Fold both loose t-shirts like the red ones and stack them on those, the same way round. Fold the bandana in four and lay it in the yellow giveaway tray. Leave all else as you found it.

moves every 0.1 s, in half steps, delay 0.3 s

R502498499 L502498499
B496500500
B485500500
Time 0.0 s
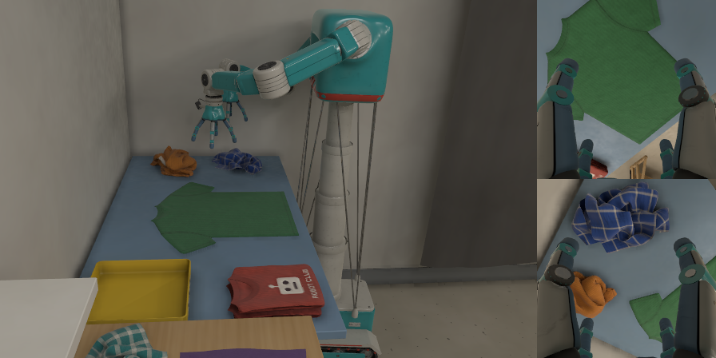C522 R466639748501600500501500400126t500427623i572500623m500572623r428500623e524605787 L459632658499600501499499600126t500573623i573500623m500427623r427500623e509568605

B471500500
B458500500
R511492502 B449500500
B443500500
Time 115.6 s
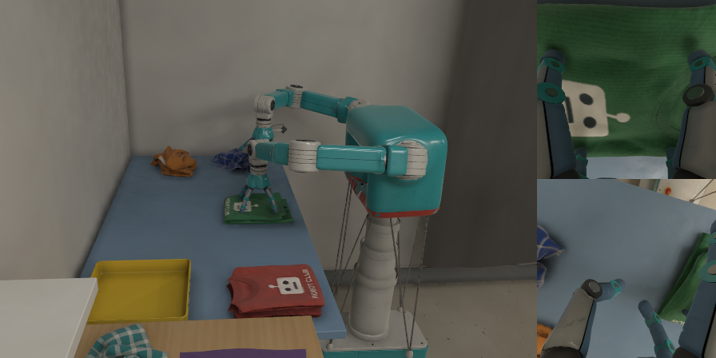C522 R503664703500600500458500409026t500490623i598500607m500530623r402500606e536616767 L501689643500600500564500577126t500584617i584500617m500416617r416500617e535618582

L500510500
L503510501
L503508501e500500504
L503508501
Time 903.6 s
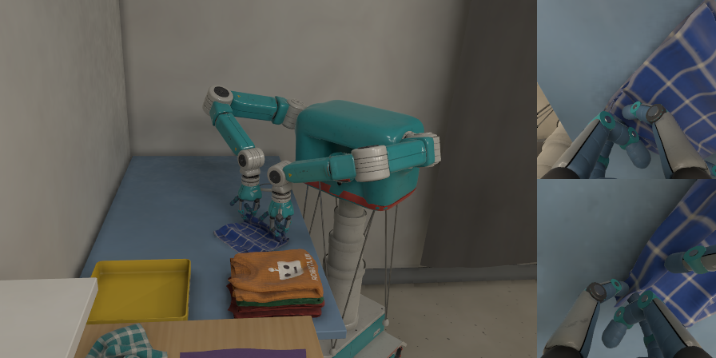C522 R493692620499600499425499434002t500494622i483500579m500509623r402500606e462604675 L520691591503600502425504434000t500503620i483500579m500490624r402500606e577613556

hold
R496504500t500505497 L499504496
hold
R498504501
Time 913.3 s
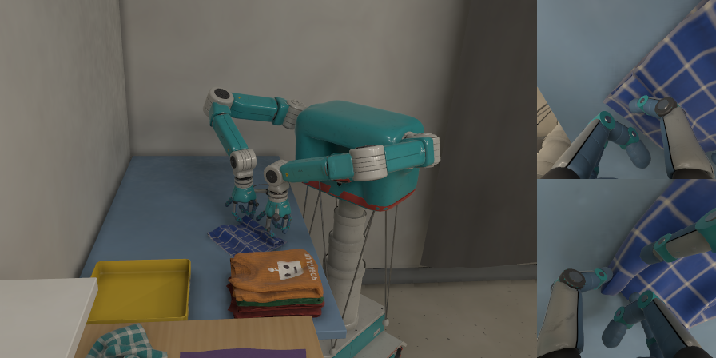C522 R490690615504600503425505434028t500472623i483500579m500514623r402500606e462604674 L519689591504600503425505434029t500513621i483500579m500470623r402500606e576613556

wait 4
R504500505 L501502502
R510504509 L501506502
R513508512 L500510500
R513510510 L500510500
R509510507 L501510502
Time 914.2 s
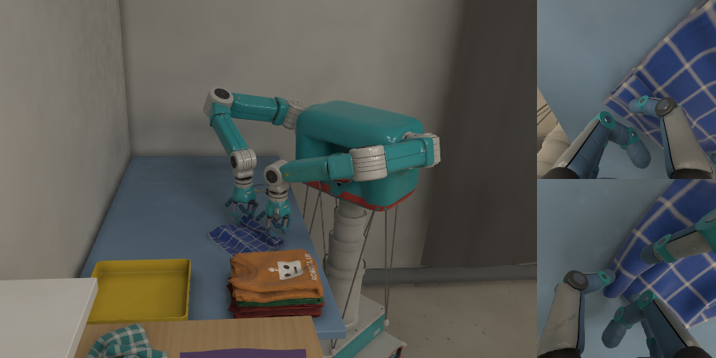C522 R490690616504600503425505434026t500474623i483500579m500514623r402500606e462605674 L518689591504600503425505434029t500513621i483500579m500470623r402500606e576613557

R505510507 L501510502
R504512505 L500508500
R503510501 L500508500
R500508500 L503506501
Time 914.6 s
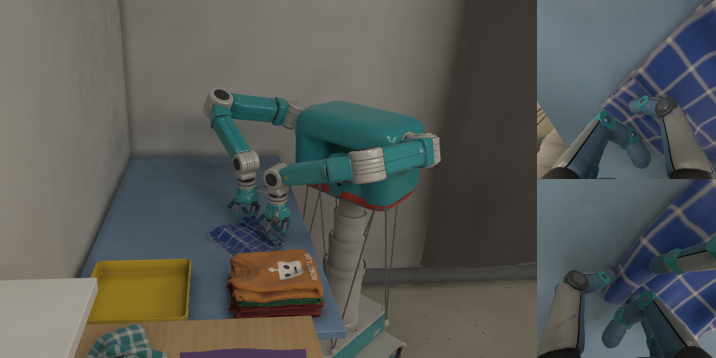C522 R492693618504600503425505434026t500474623i483500579m500514623r402500606e462606674 L518692591504600503425505434029t500513621i483500579m500470623r402500606e576615557

R500504500 L503502501
L501500502
R501500502
hold
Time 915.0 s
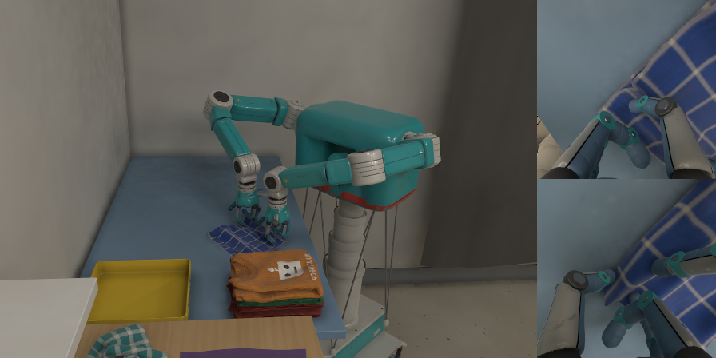C522 R492695618504600503425505434025t500474623i483500579m500513622r402500606e462607673 L518694591504600503425505434029t500513621i483500579m500470623r402500606e576616557

hold
hold
Rt500490500
hold
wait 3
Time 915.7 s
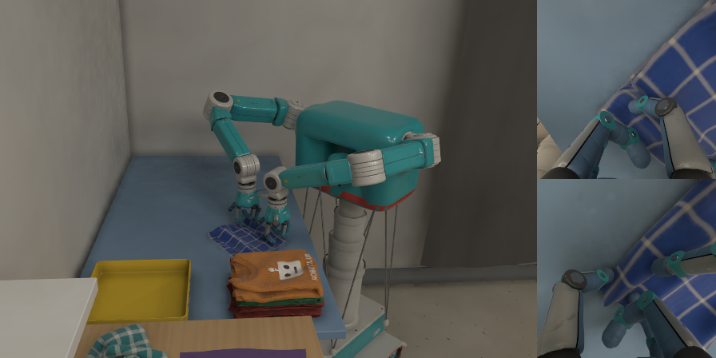C522 R492695618503600503425505434030t500469624i483500579m500512622r402500606e462607673 L518694591504600503425505434029t500513621i483500579m500470623r402500606e575616557

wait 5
R503500501 L503500501
hold
hold
R501500502 L501500502m500509500
Lm500508501
Lm500508500
Lt500501500m500507500
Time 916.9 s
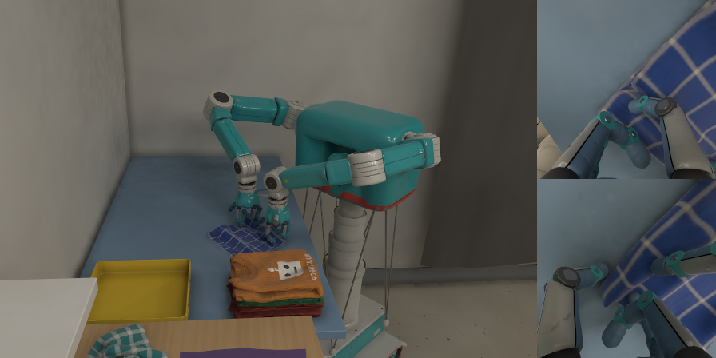C522 R493695618503600503425504434035t500464623i483500579m500512622r402500606e462607673 L518694591504600503425504434029t500513621i483500579m500471623r402500606e575616557

Lm500509498
hold
hold
Lm500501500
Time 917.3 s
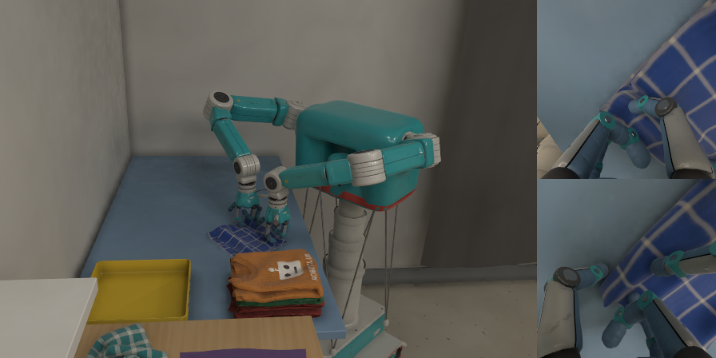C522 R492695618503600503425504434035t500464623i483500579m500512622r402500606e462607673 L518694591504600503425505434022t500513621i483500579m500478624r402500606e575616557

Lm500499500
hold
hold
hold
Rt500516500
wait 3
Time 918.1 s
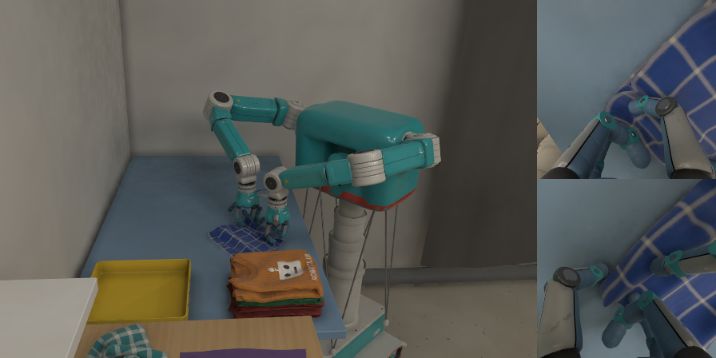C522 R492695618503600503425504434031t500467624i483500579m500512622r402500606e462607673 L518694591504600503425505434018t500513620i483500579m500482623r402500606e575616557

hold
hold
hold
hold
Rt500502499
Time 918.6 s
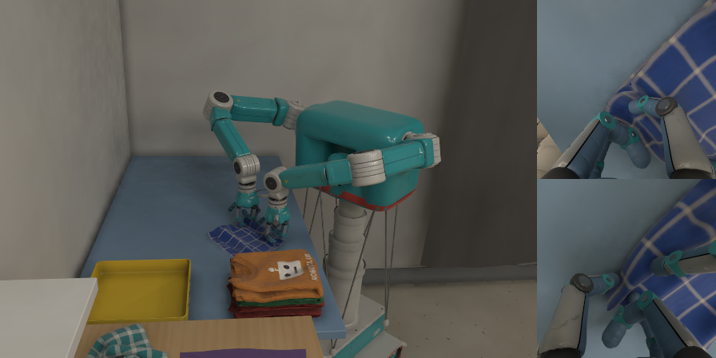C522 R492695618503600503425504434019t500480624i483500579m500512622r402500606e462607673 L518694591504600503425505434018t500513620i483500579m500482623r402500606e575616557

Rt500503498
Rt500503497
hold
Rt500501499
L500500500502500499500
L500500500505500496500
L500502500506500493500e497506503
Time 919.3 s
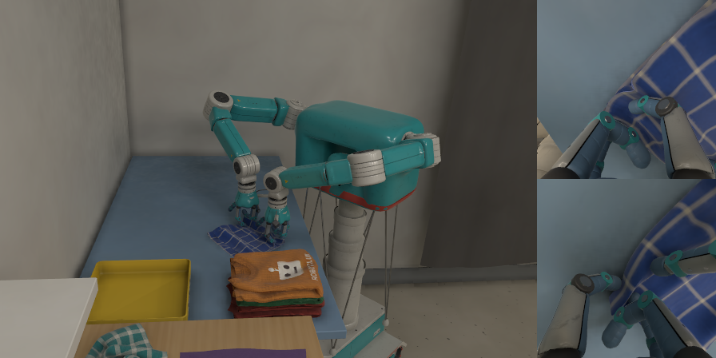C522 R492695618503600503425504434016t500483621i483500579m500512622r402500606e462607673 L518694591504600503425505434018t500513620i483500579m500482623r402500606e575616557

hold
L503500501t500501500
hold
hold
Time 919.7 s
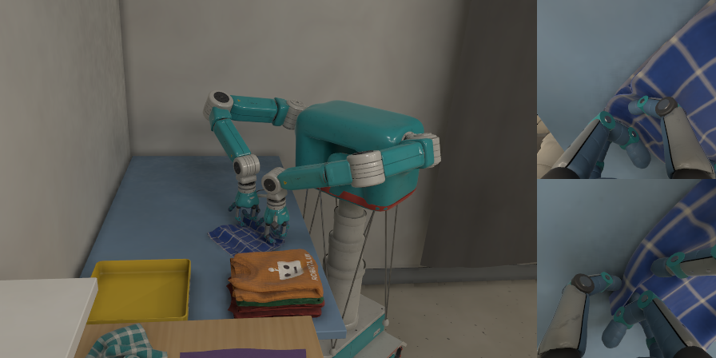C522 R492695618503600503425504434015t500483621i483500579m500512622r402500606e462607673 L518695591507600506425509434017t500512620i483500579m500482623r402500606e575617557

Lm500507501
Lt500500501m500507500
Lm500507500
Lm500507500
Lm500507500
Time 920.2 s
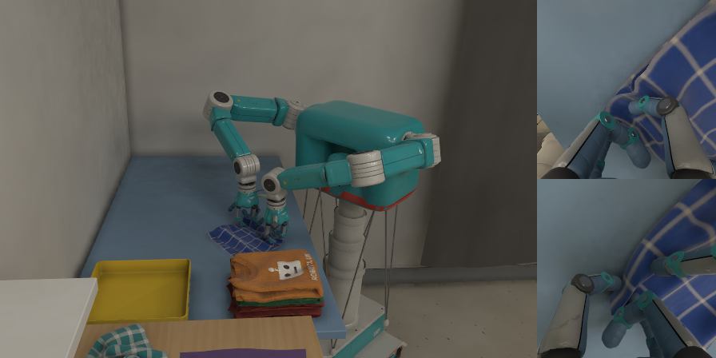C522 R492695618503600503425504434015t500483621i483500579m500512622r402500606e462607673 L518695591507600506425509434016t500513619i483500579m500483624r402500606e575617557

hold
R501502502 L499504498500500500500m500507499
Lm500508498
Lm500509497
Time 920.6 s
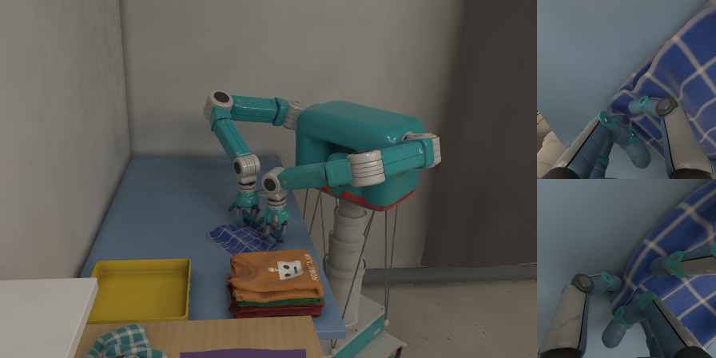C522 R493695618503600503425504434015t500483621i483500579m500512622r402500606e462607673 L518694592507600506425509435010t500513620i483500579m500489624r402500606e575617557

Lm500509496
hold
Lm500505496
Rt500509500 Lm500502497
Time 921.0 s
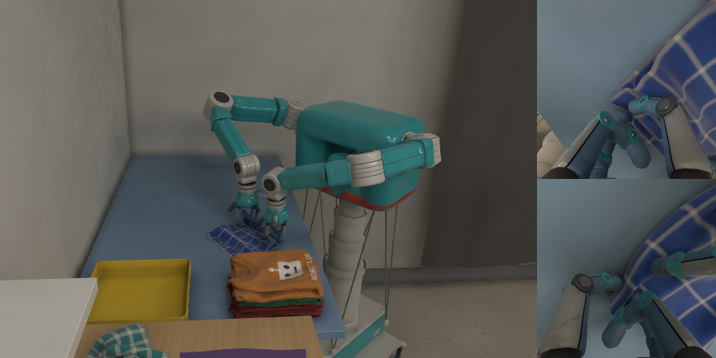C522 R493695618503600503425504434015t500483621i483500579m500512622r402500606e462607673 L518694591507600506425509435005t500513620i483500579m500495624r402500606e575617557

Rt500512500 Lm500499499
hold
Rt500504500
hold
Rt500502499
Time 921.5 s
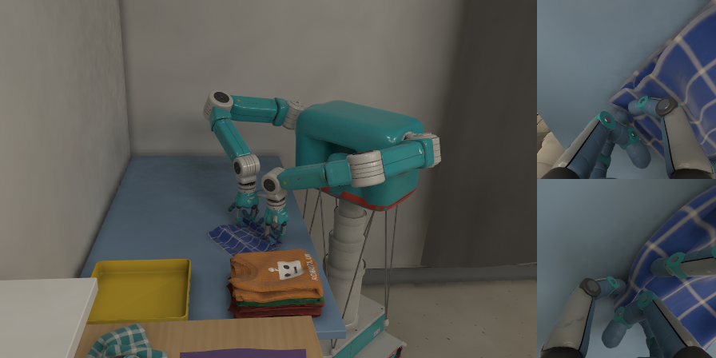C522 R493695618503600503425504434006t500493621i483500579m500512622r402500606e462607673 L518695591507600506425509435006t500512620i483500579m500493623r402500606e575617557

Lm500501501
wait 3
L502502499
hold
Lm500499500
hold
Lm500498499
hold
hold
Lt500494501m500506496
Lt500489499m500508495
Lm500508495
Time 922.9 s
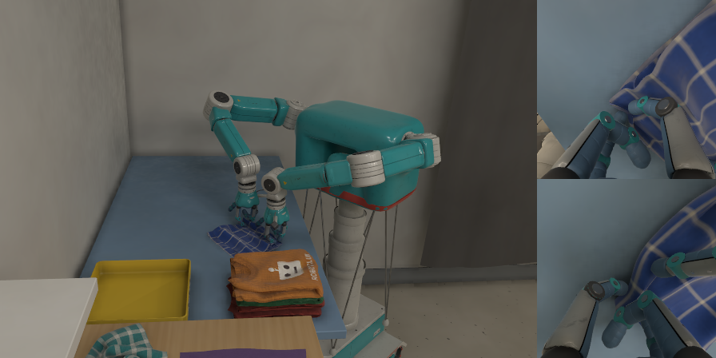C522 R493695618503600503425504434006t500493622i483500579m500512622r402500606e462607673 L518695591507600506425509434006t500512619i483500579m500492623r402500606e575617557

Lt500494499
hold
Lt500496498
hold
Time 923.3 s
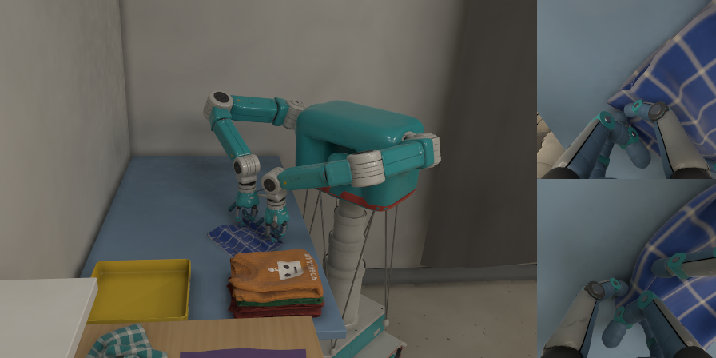C522 R493695618503600503425504434006t500493622i483500579m500512622r402500606e462607673 L518694591507600506425509434000t500505621i483500579m500492622r402500606e575617557

hold
hold
Lt500496498
hold
Rt500508496m500492499
hold
Rm500491498
hold
R501502502
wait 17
R501496502500500500500 L500494500498500501500
R500488500 L499488498
R497478499498500501500e501484504 L499478496497500503500
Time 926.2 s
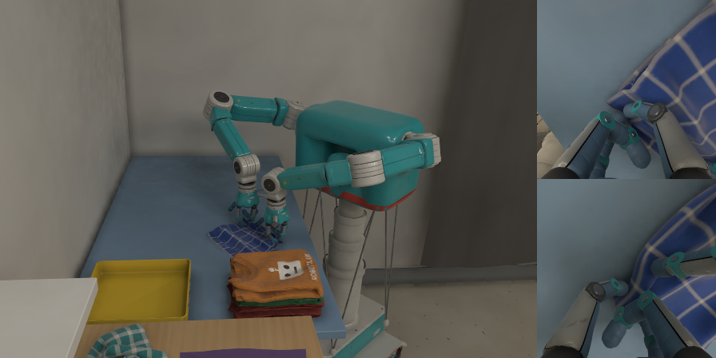C522 R493695618503600503425504434003t500494622i483500579m500510623r402500606e462607673 L518694591507600506425509434000t500505621i483500579m500492622r402500606e575617557

R497472499497500503500e502476506 L499472498496500506500
R499468498497500503500 L497468499496500506500
R497468499497500503500 L497468499495500504500
R497468499 L497470497495500504500
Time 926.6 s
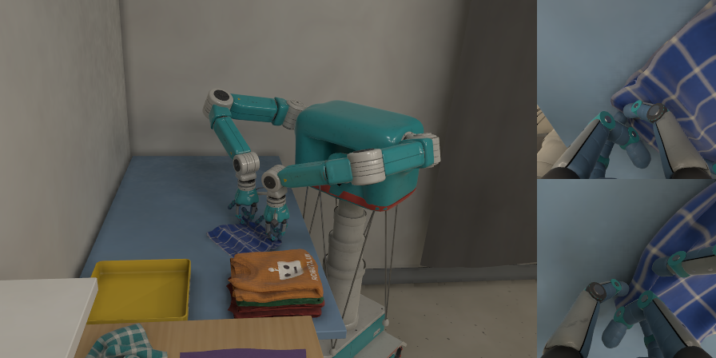C522 R492692617502600502425503434002t500495622i483500579m500510624r402500606e462604674 L518691591505600504425506434000t500505621i483500579m500492622r402500606e576614557

R498472501499500503500 L499472498495500504500
R499476498 L500474500497500503500
R499480498498500501500 L498480501497500503500
R500488500 L500488500
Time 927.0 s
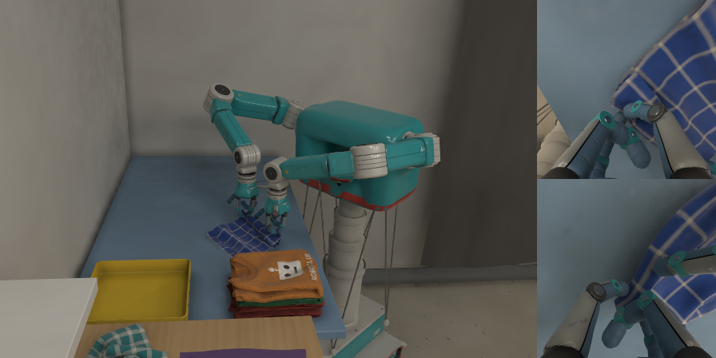C522 R491686617501600500425501434002t500495621i483500579m500511624r402500606e462601675 L517686590502600501425502434000t500505621i483500579m500492622r402500606e576611556

hold
hold
L501498502
R501496502 L501496502
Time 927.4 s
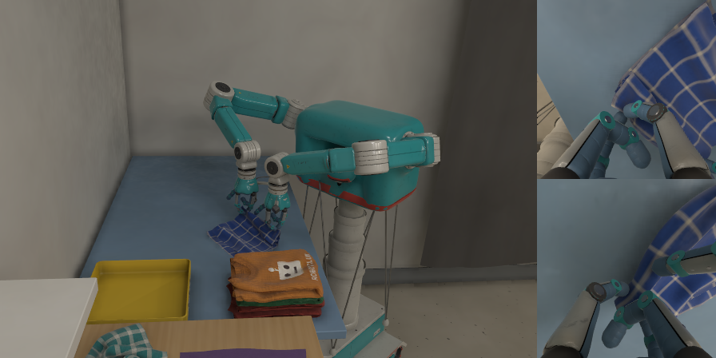C522 R491683617500600499425500434002t500495621i483500579m500511624r402500606e462599676 L517683590500600499425500434000t500505621i483500579m500492622r402500606e577608556

R497488499 L497488499
R496478495 L494478496
R493470494 L493470494e501480504
R491464493 L493466492
R490458491 L490462491
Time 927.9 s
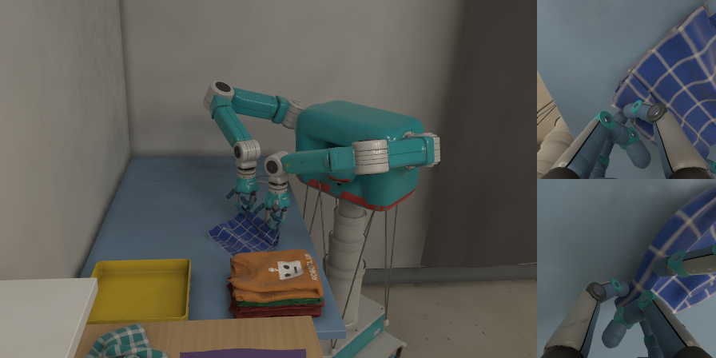C522 R490681616500600499425500434002t500495621i483500579m500511624r402500606e462599677 L516680589500600500425500434000t500505621i483500579m500492622r402500606e577607556

R490454491 L488458492
R487454490 L487456490
R488456492e508476503 L488456492
R490458491e507480502 L490458491
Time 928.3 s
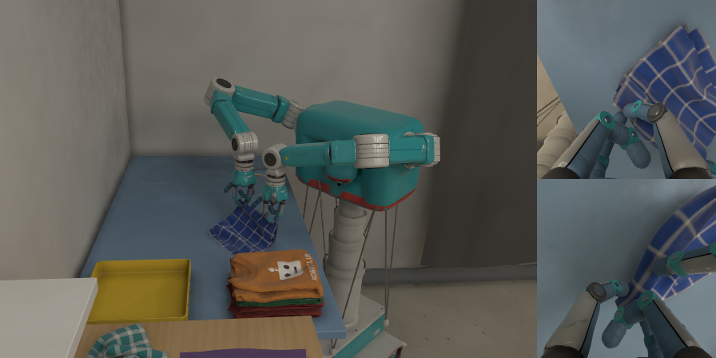C522 R489674614500600499425500434002t500495621i483500579m500511624r402500606e463596678 L514674587500600499425500434000t500505621i483500579m500492622r402500606e577604557

R490460491e505484502 L493462492
R493468494e503492501 L493468492
R494474496e503492501 L493476494
R497484499 L497486499
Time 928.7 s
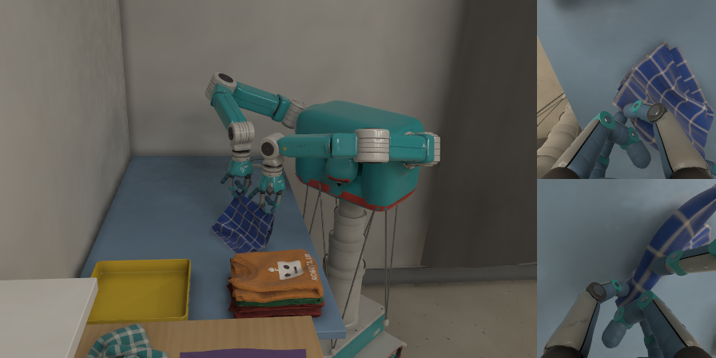C522 R485664612500600499425500434002t500495621i483500579m500511624r402500606e464591679 L511664585500600500425500434000t500505621i483500579m500492622r402500606e577600558

hold
L501496502
hold
hold
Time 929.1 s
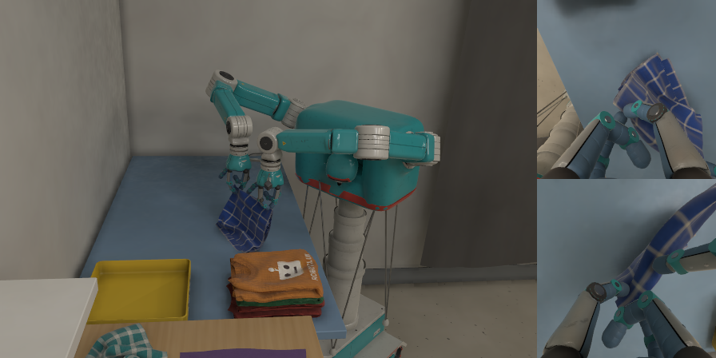C522 R484661611500600499425500434002t500495621i483500579m500511624r402500606e464590679 L510661584500600499425500434000t500505621i483500579m500492622r402500606e577599559

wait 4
R500486500 L500486500
R498472501 L498472501
R498462501 L498462501
R499458503 L500458500
R500452500 L500452500
R500450500 L500448500e504474509
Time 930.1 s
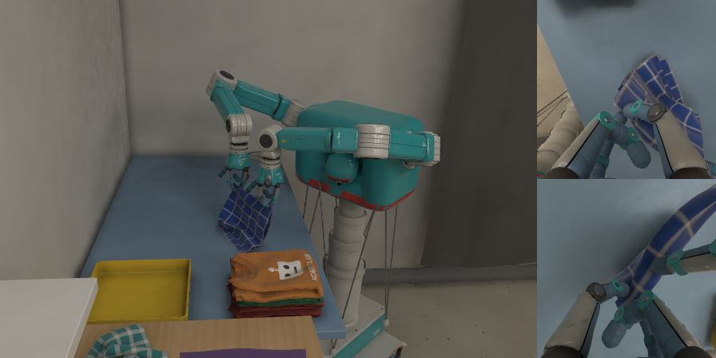C522 R484659611500600499425500434002t500495621i483500579m500511624r402500606e465589679 L510659584500600500425500434000t500505621i483500579m500492622r402500606e577598559

R502448499 L500446500e504470511
R502448499 L504446499
R507446497 L507446497
R513446495501498502500 L513448495500498500500
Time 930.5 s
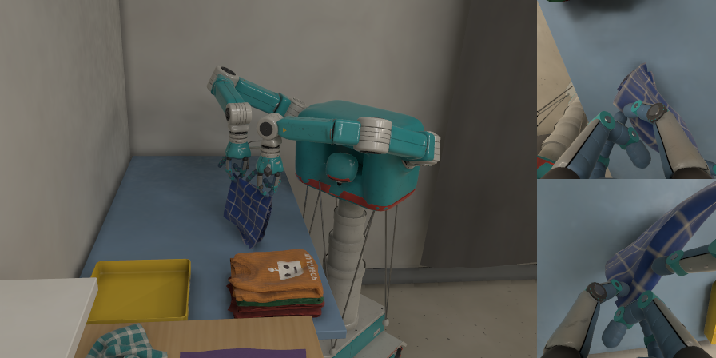C522 R484648611500600499425500434002t500495621i483500579m500511624r402500606e466585681 L510648584500600499425500434000t500505621i483500579m500492622r402500606e578592561

R521450494501496502500 L521448494500496500500
R527450492500496500500e520474490 L529450493500496500500
R535452491500496500500 L538452492500496500500
R541454488500494500500 L542454492500496500500
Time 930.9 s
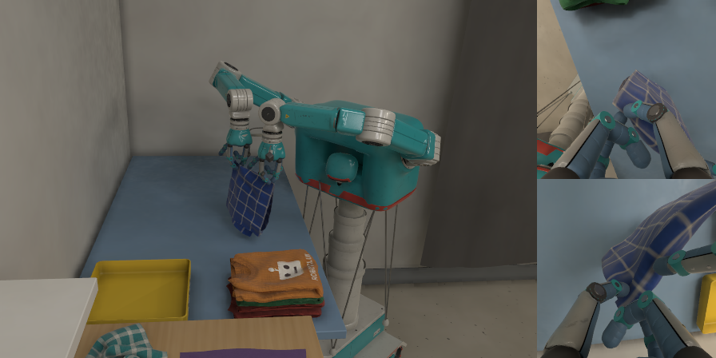C522 R485637610500600500425500434002t500495621i483500579m500511624r402500606e469580680 L511637583500600499425499434000t500505621i483500579m500492622r402500606e581587561

R542460488500494500500 L544460492500494500500
R542464488500496500500 L544464492502494499500e540476487
R541468490500496500500 L544468492502494499500
R539472491500494500500 L542472492500496500500
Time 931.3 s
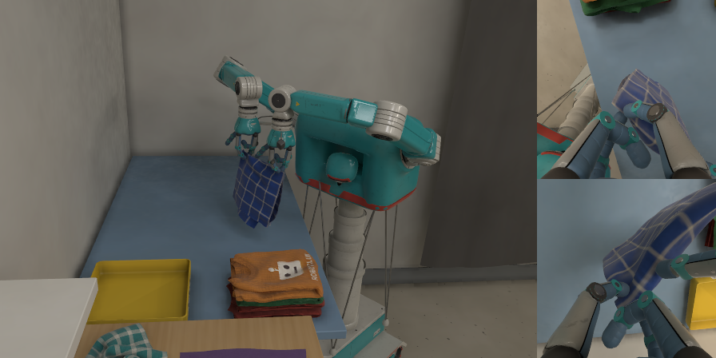C522 R493627607500600500428500431002t500495621i483500579m500511624r402500606e474576676 L519627581500600499427499431000t500505621i483500579m500492622r402500606e588582558

R535476491 L536476493499496498500
R529480493500496500500 L530480495499496498500
R516488496 L518488497500498500500
R506494500
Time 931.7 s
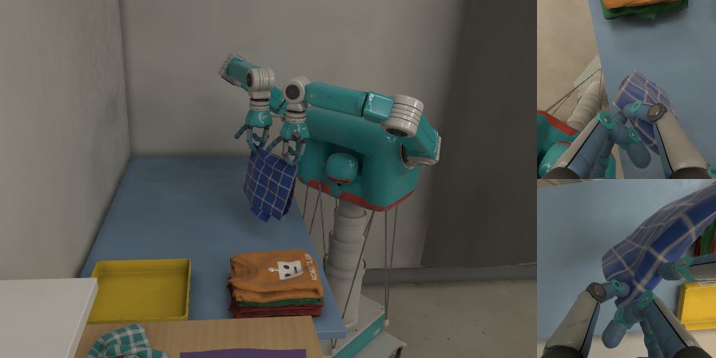C522 R502621604500600500430500428002t500495621i483500579m500511624r402500606e478573672 L528621579500600500430500428000t500505621i483500579m500492622r402500606e596578555

L501498502
hold
hold
hold
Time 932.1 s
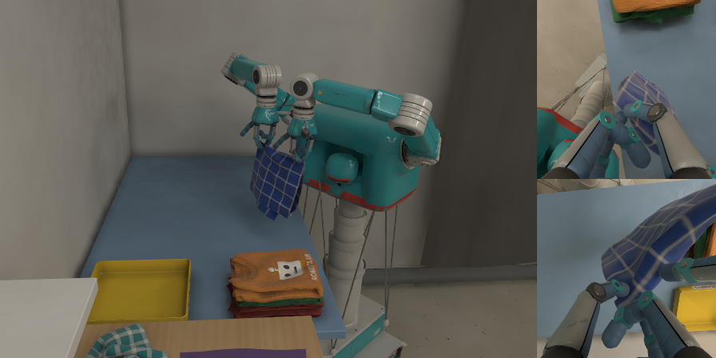C522 R504619603500600500431500427002t500495621i483500579m500511624r402500606e479573671 L532620578500600500431500427000t500505621i483500579m500492622r402500606e598578554

hold
hold
hold
hold
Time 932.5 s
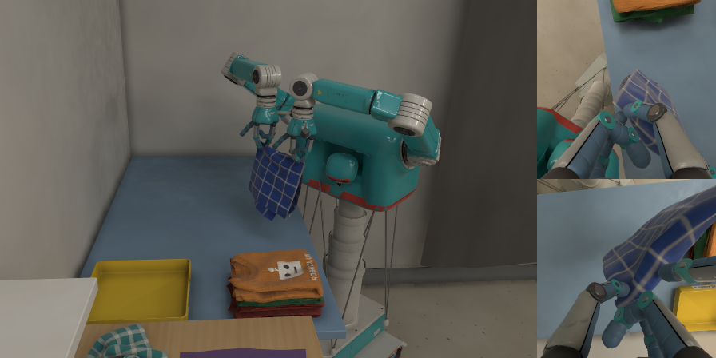C522 R504619603500600500431500427002t500495621i483500579m500511624r402500606e479573671 L531620578500600500431500427000t500505621i483500579m500492622r402500606e598577554

hold
hold
hold
hold
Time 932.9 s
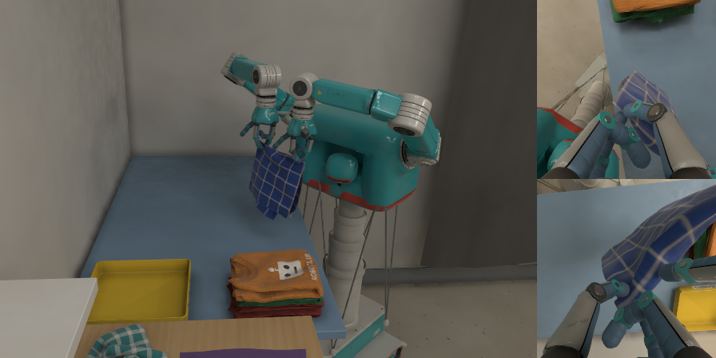C522 R504620603500600500431500427002t500495621i483500579m500511624r402500606e479573671 L531620578500600500431500427000t500505621i483500579m500492622r402500606e598577554

hold
R500486500493500505500 L500488500494500507500
R497476497487500511500 L497476497487500511500
R497466497482500515500 L496464495484500515500
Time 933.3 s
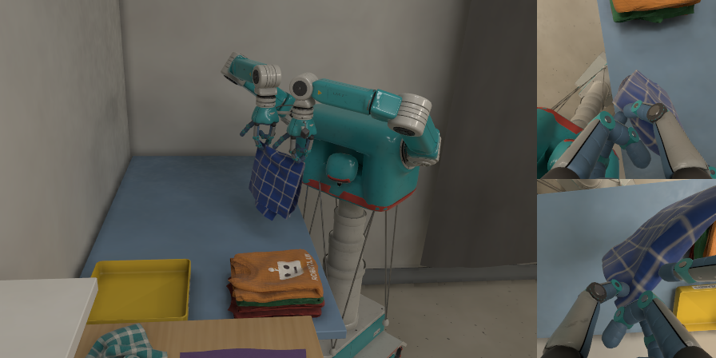C522 R504620603500600500431500427002t500495621i483500579m500511624r402500606e479573671 L531620578500600500431500427000t500505621i483500579m500492622r402500606e598578554

R496460495481500518500e512470521 L493460494481500518500
R493458492479500519500 L493458492480500521500
R493460494479500519500 L495458493479500519500
R496466495483500517500 L496466495481500516500
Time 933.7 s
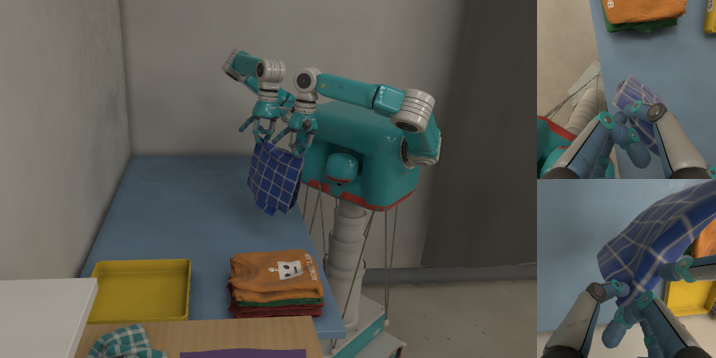C522 R503613602490599488432484428002t500495621i483500579m500511624r402500606e481568675 L530614576490599489432485428000t500505621i483500579m500492622r402500606e601574555

R496472495486500514500 L494472496484500515500
R499482496492500507500 L499484496
R500492500 L500492500
hold
